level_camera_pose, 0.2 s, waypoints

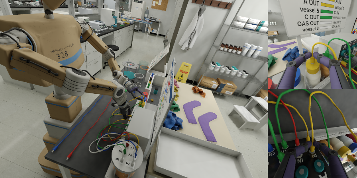R 66 655 613, 34 90 28, 25 -38 89, 2, tips 0 -9 146, 0 9 147. L 156 585 730, 69 16 -71, -72 0 -70, 2, tips 0 9 146, 0 -9 146. Base. Camera 752, 9 57 82, 99 -16 0
R517664403534590528525462589002t500500500i500500500 L539646433569516429428500430002t500500500i500500500 B500500500

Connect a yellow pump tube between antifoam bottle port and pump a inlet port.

R519663402534590528525462589000t500506497i500490496 L539650433569518429428500430000t500494498i500508497
